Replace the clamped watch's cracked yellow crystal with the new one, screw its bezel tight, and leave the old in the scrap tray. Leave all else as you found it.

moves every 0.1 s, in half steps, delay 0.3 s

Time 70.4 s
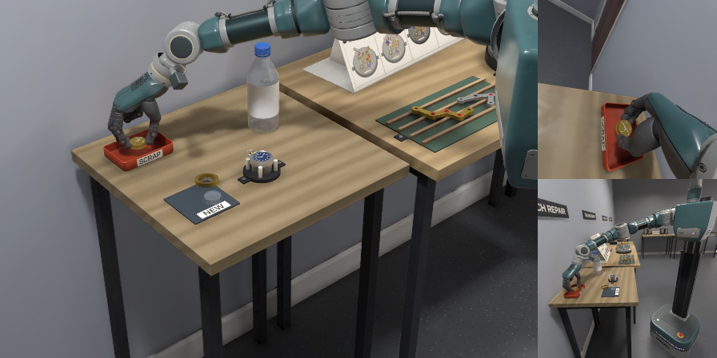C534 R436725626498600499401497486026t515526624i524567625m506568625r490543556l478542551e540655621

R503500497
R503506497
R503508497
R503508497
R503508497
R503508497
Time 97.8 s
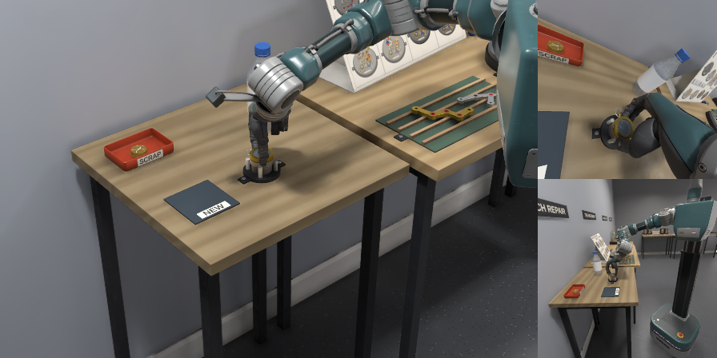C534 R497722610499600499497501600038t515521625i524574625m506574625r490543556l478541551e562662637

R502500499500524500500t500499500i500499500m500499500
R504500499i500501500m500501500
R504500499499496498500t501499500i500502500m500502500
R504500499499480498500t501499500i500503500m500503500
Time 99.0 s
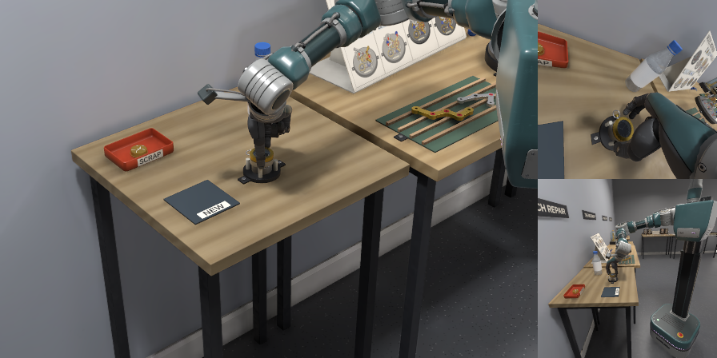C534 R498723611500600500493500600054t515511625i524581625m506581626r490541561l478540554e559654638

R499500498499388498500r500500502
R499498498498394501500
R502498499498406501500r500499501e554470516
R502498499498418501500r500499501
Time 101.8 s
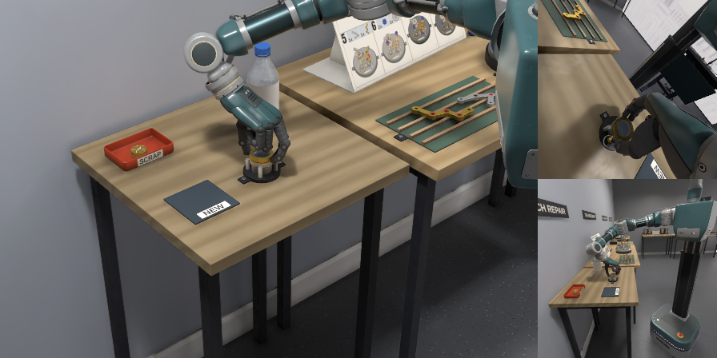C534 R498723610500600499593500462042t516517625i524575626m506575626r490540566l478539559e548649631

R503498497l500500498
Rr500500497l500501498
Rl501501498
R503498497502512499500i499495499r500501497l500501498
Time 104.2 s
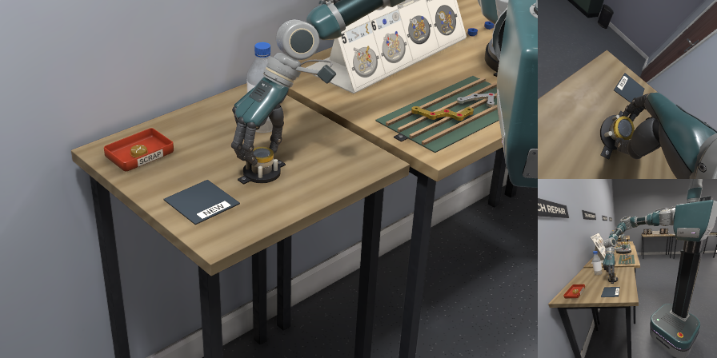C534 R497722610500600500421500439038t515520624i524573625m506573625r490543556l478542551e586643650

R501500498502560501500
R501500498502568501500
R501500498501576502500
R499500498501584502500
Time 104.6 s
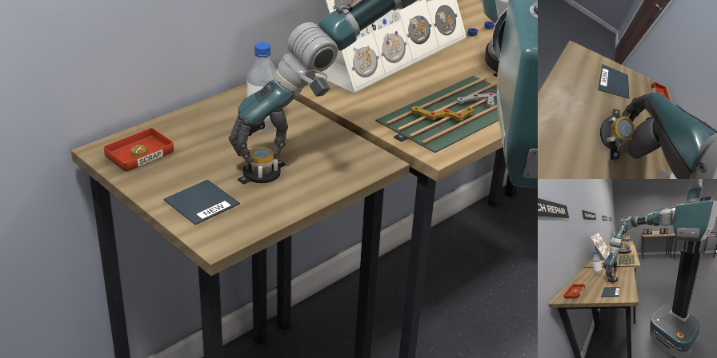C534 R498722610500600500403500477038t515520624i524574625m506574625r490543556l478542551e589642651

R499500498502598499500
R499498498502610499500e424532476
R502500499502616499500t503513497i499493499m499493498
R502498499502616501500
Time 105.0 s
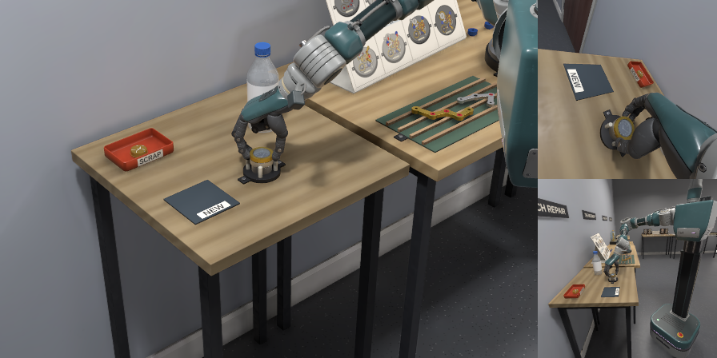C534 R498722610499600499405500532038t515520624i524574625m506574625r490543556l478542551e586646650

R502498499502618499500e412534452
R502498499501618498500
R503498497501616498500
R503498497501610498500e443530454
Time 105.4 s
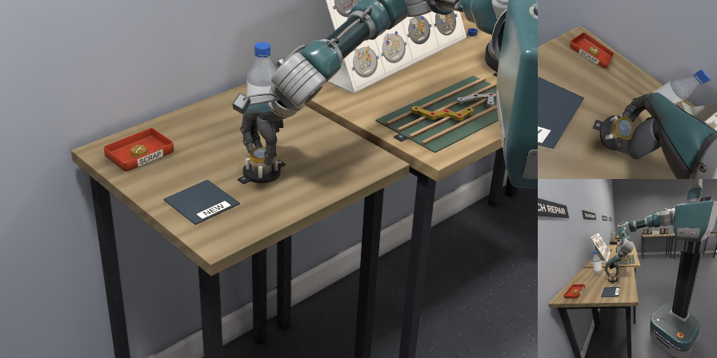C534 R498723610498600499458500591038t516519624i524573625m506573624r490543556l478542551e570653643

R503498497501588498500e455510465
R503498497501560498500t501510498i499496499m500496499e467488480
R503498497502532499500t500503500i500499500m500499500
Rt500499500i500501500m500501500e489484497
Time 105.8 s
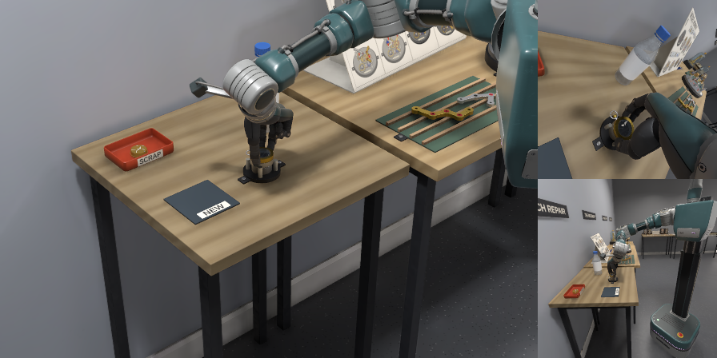C534 R498723611499600500536501593038t517519624i524573625m505573624r490543556l478542551e556660634

R502498499500500500500t500499500i500501500m500501500
R502496499500490500500t500498500i500502500m500502500e499484504
R501498498499470498500t500498500i500503500m500503500e507484510
R501498498499446498500t500495500i500505500m500505500r500499502l500499501
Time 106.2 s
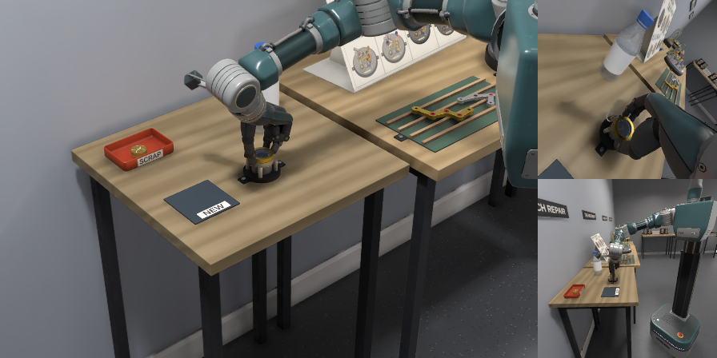C534 R498723610499600501554500584041t517518624i524575625m506574625r490543556l478542551e551658631

R502498499500420500500t499496500m500505500r500498503l500498503
R500498500498400501500i500503500r500497504l501497504
R501498498498390499500r500499506l501499505
R501498498500388500500t499500500m501501500
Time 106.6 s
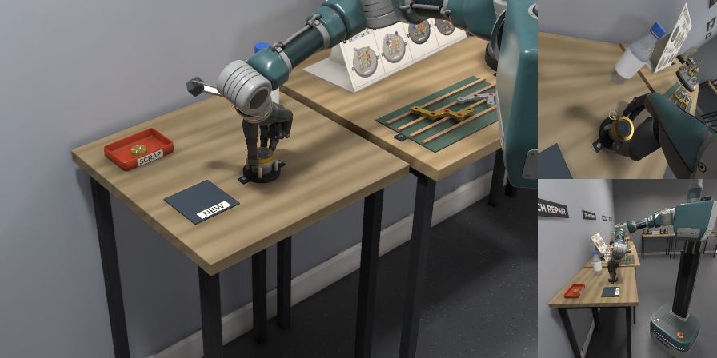C534 R498723610500600500529500596049t517514624i524579625m506578625r490542557l478541552e552655633

R499498498500388500500r500500504l500500503
R501500498500388500500
R501500498498388499500r500500502l500500502e587466536
R501500498498390499500
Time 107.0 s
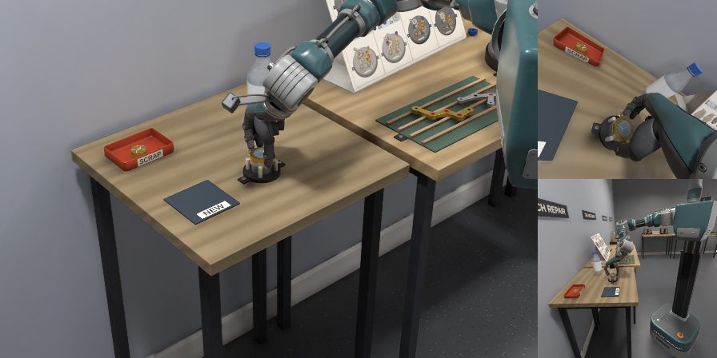C534 R498723610500600500452500588053t516512624i524581625m506581625r490541564l479540557e564650642

R499498498498402501500r500500501
R502500499498412501500
R502498499498422499500
R500498500498434501500
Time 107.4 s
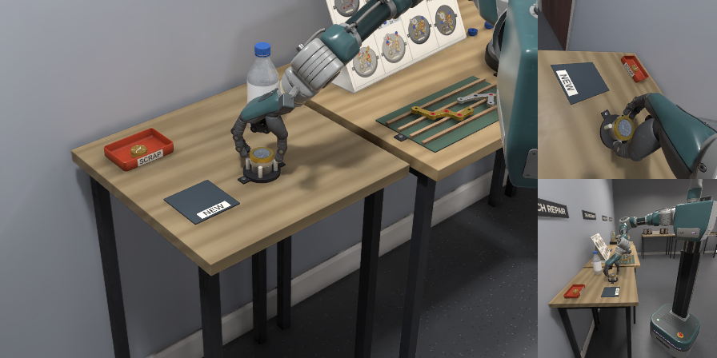C534 R498723610501600501404500528053t515512624i524581625m507581625r490541566l478539560e581644649

R498498499498442501500
R500498500498444501500
R502498499500444500500
R501498498500444500500
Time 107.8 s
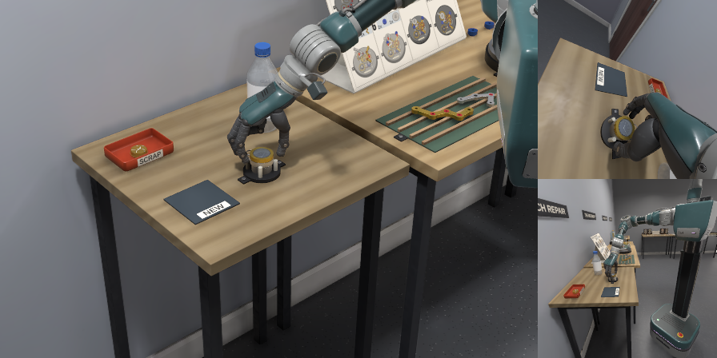C534 R498723610500600500403500475053t515512624i524581625m507581625r490540566l478539560e588641650

R501500496499442498500
R501500496498442499500
R503498495498434501500e473530491
R503498495498414501500
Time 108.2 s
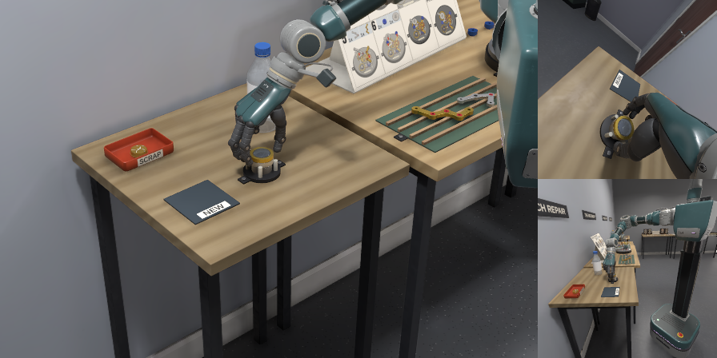C534 R498723610500600501420500440053t515512624i524581625m507581625r490540566l478539560e586640650

R503500497498396499500
R501498496498388499500
R503498495500386500500
R503496497500386500500
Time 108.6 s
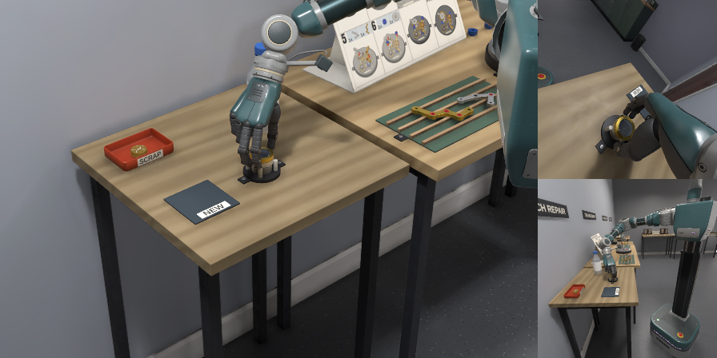C534 R498723610500600501454500411053t515512624i524581625m507581625r490540566l478539560e580645648

R502496499500386500500e406508448
R502498499501386498500e414494445
R502498499502394499500t500505500i500495500m500496500
R500498500502414499500t500510500i500490500m500491500
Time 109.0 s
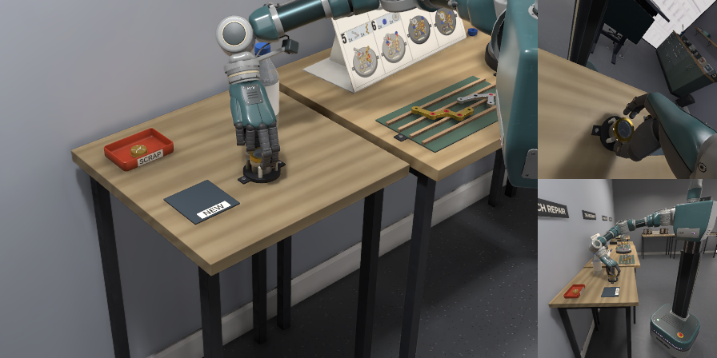C534 R498723610499600499541500409053t515512624i524581625m507581625r490540566l478539560e563650641

R501498502502442499500t500512500i500489500m500489500e466494474
R502498499502472499500t500501500i500501500m500501500
R501498498502490499500t500505499i499501500m500503500r500500498l501500498
Rt500511498i499498499m500500499r500500497
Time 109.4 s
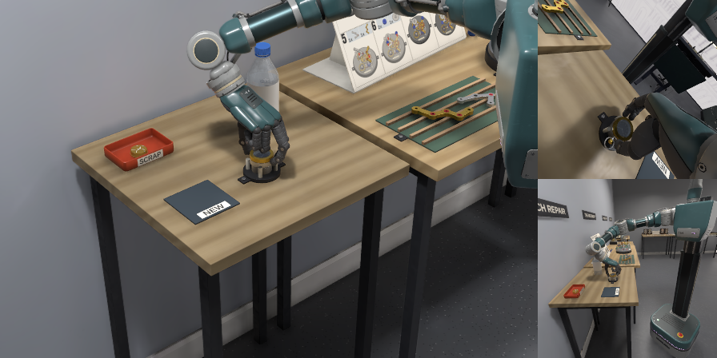C534 R498723610499600499589500455041t516518625i524574625m507575625r490540566l478539560e549649632

Rt500512498i499496499m500497499r500500497l501500497
Rt500515497i500492499m500493499r500500497
Rr500500497l500500498
Rr500500497l500500498
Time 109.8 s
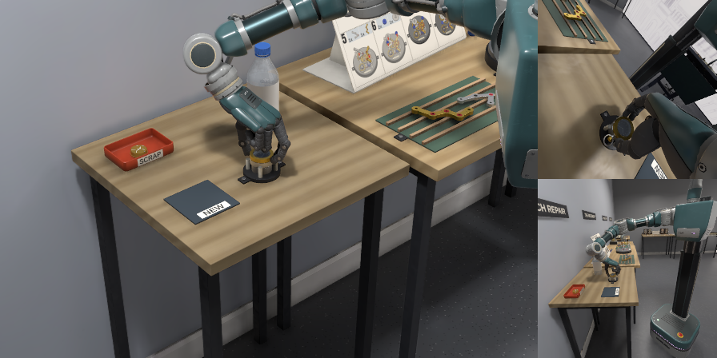C534 R497723610500600499593500463040t516519624i523574625m507575624r490540564l479539558e547648630

R504498499r500500497l500500498
R504498499502506499500r500500497l500501498
R504498499502522501500l500501498
R504498499501546502500
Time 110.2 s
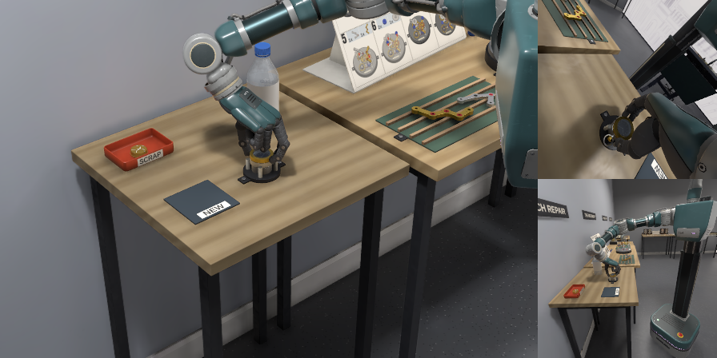C534 R497723610500600499593500463038t516519624i524573625m507573625r490540560l479540555e547648630

R504498499501578502500t502515497r500501498l500501498
R503500497501602502500e555502540
R503500497501614502500
R503500497500606500500t506515498m499495499r499502499l500501499
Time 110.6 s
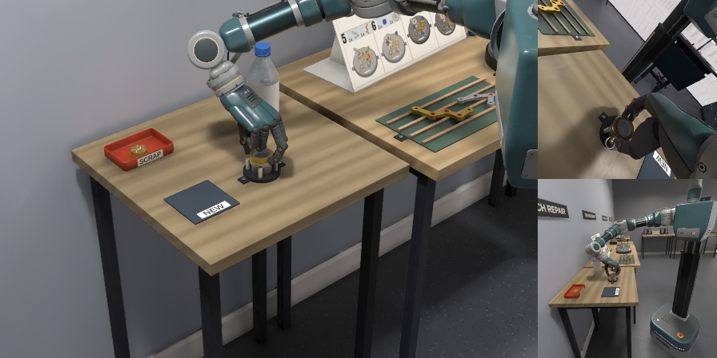C534 R497723610499600500582500443038t515519624i524573625m507573625r490540558l479541553e549649632

R504500499500578500500
R503500497500554500500
R503500497500542500500e532490516
R503500497500540500500
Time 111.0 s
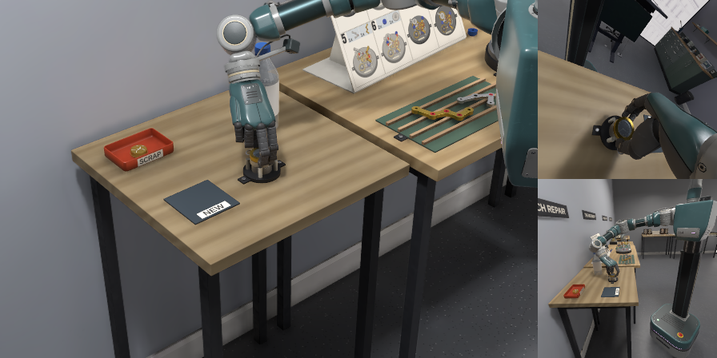C534 R497723610500600500529500404038t514519624i524573625m506573625r490541556l478542551e563649641

R503500497501538502500
R503500497501550502500
R504500499502576499500
R504500499502594499500
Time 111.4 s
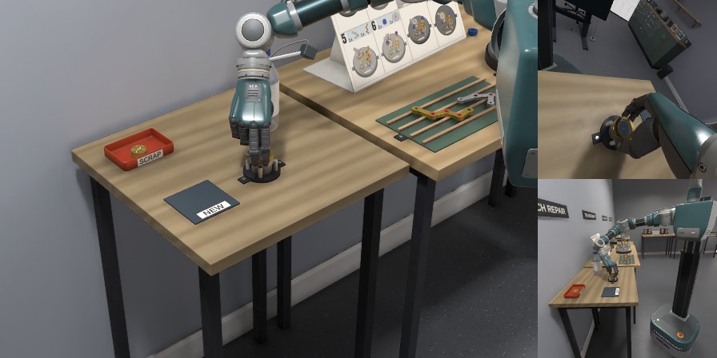C534 R497723610500600500495500400038t516519625i524573625m506573625r490543556l478542551e570647645

R503500497502586501500
R503500497502570501500
R503500497502564501500e525480507
R503500497501562502500
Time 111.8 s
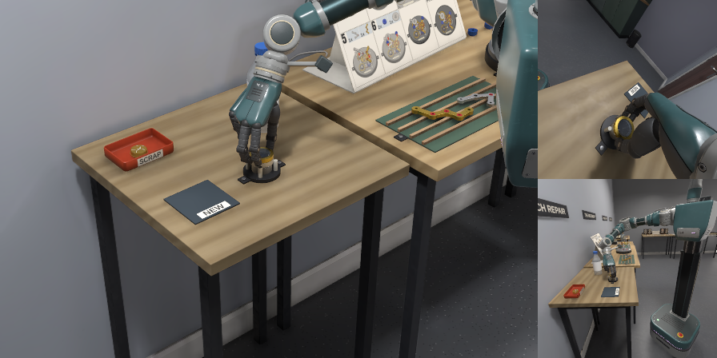C534 R497722610500600500442500419038t516520625i524573625m506573625r490543556l478542551e581645649

R503500497501558502500
R503500497500556500500t502514497i498492498
R503500497502558499500
R503500497502562501500
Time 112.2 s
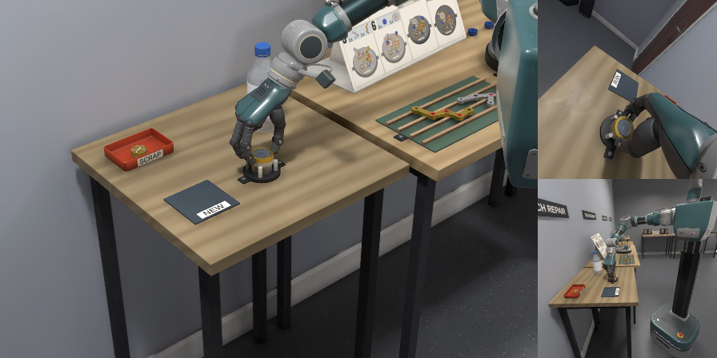C534 R498722610500600500412500452038t516520625i524574625m506574625r490543556l478542551e587641650

R501500498502570501500
R501500498501576502500
R499498498502586501500
R499498498502600501500
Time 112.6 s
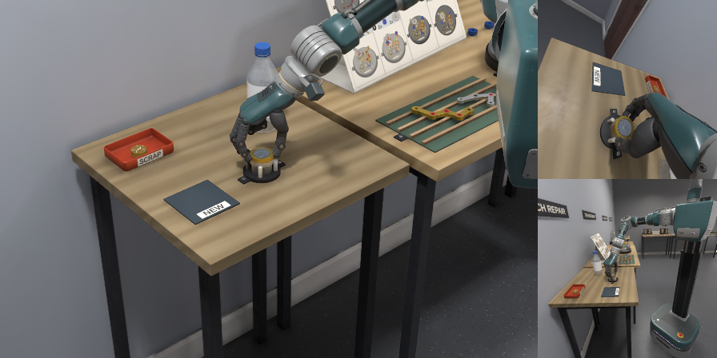C534 R498723610500600500400500493038t517520624i523574625m506574625r490543556l478542551e588642651

R499500498502612501500
R501498498501616502500e413534464
R501498498502618499500
R502498499502616499500t500514497i499493499
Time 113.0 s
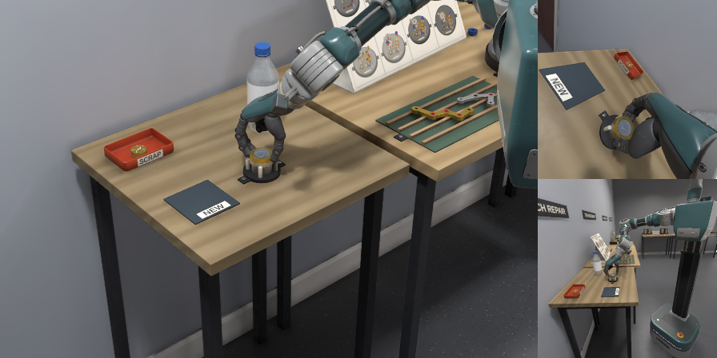C534 R498723610500600500416500555038t517520624i523574625m506573625r490543556l478542551e581647648

R502498499502616499500e426536450
R502498499502616499500
R503498497501604498500e448526456
R503498497501580498500
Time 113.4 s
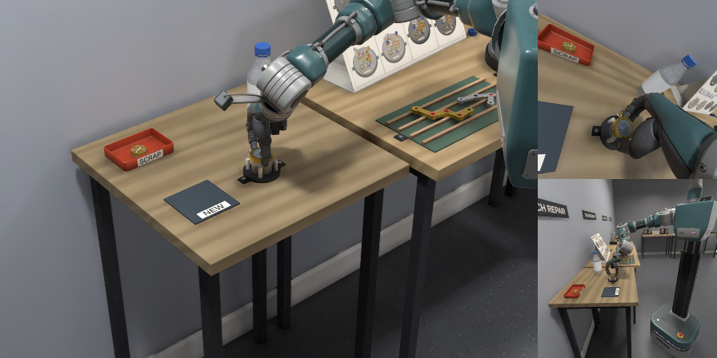C534 R498723610499600500474500597038t516520624i523573625m506573625r490543556l478542551e564655640

R503498497500552500500t501508499i500496500m500497499e476502482
R504498499500526500500t500501500i500499500m500499500
Rt500499500i500501500m500501500
R501498498500496500500t500499500m500502500
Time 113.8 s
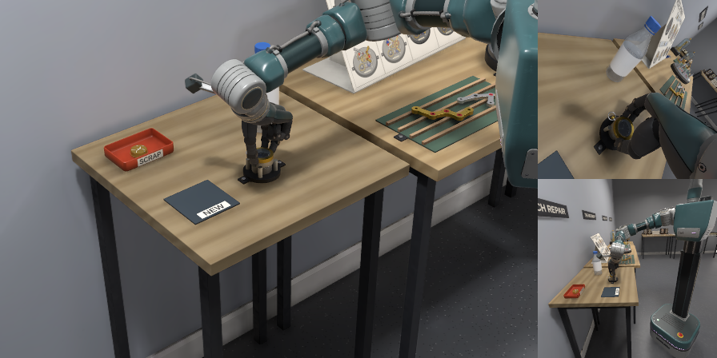C534 R498723610500600500548500588038t516520624i523573625m506573625r490543556l478542551e553660632

R501498498500482500500t500499500i500502500m500503500
R502498499500462500500t500498500i500503500m500503500
R502498499500438500500t499494500i500506500m500505500r500498502l500499501
R501498498500414500500t499496500m500505500r500498506l501497503e535470534
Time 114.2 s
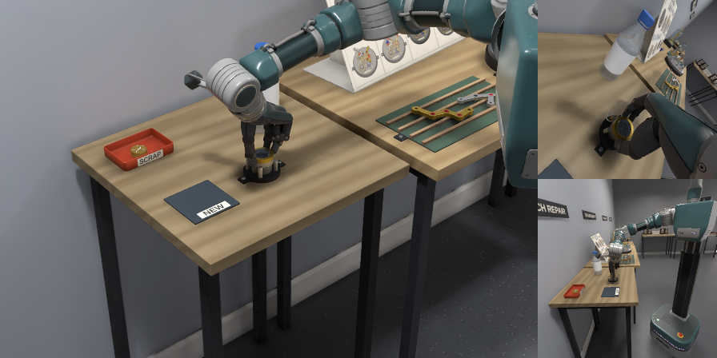C534 R498723610500600500552500585042t516517625i523575625m506575625r490543556l478542551e552660631

R499498498500396500500r500500505l501498506
R499498498500388500500r500500503l501499504
R501498498498388499500r500500502
R501498498498388499500r500500502l500500502e583464545
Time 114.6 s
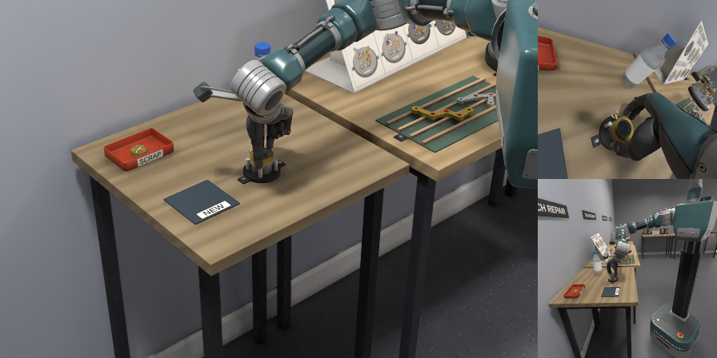C534 R498723611500600500505500600052t515512625i523580625m506580625r490541560l478540553e556657635

R501498498498388501500r500500502
R501500498498388501500r500500502l500500502
R501500498498394501500r500500502l500500502
R499500498498406501500e552468516
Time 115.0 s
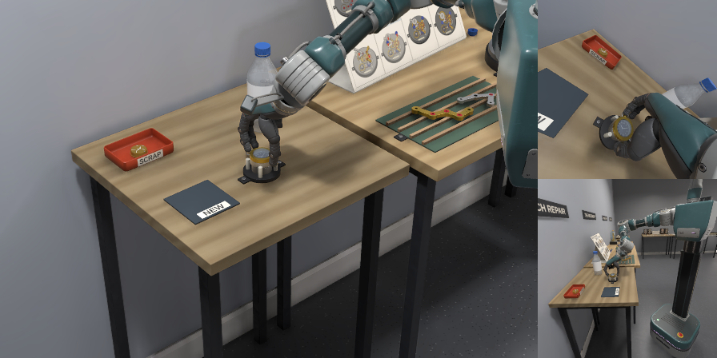C534 R498723610500600500431500572053t515512625i523581625m506581625r490541563l478540557e571650645

R500500500498414501500r500499501l501500501
R500498500498426501500r500499501
R500498500498436501500
R500498500500444500500
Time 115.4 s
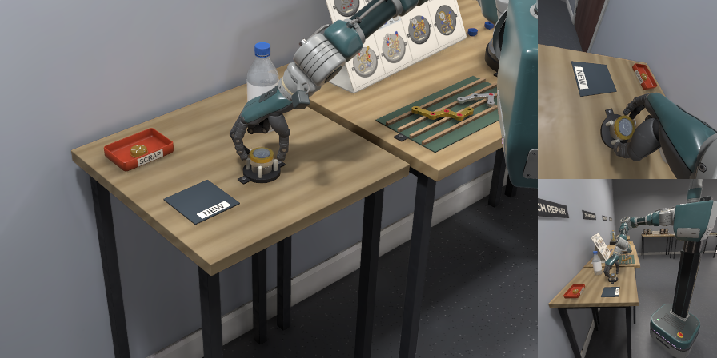C534 R498723610500600500400500508053t515512625i523581625m506581625r490541565l478540559e585644650

R500498500500446500500
R501500498499444498500
R501498496500442500500
R503498495498440501500
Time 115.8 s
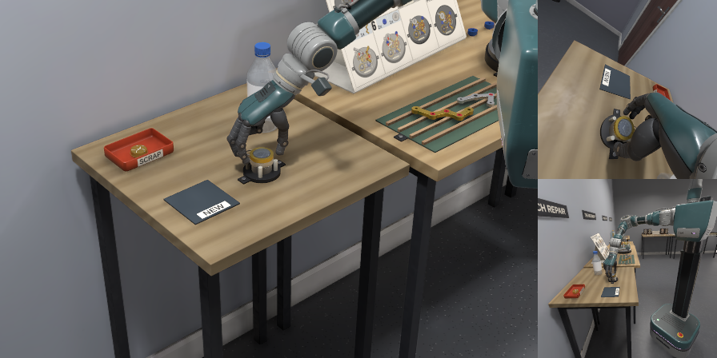C534 R498723610500600500405500468053t515512625i523581625m506581625r490540566l479540559e588640651

R503498495498438501500e479526493
R501498496498424499500e468538488
R503500495499404498500
R501498496498392501500
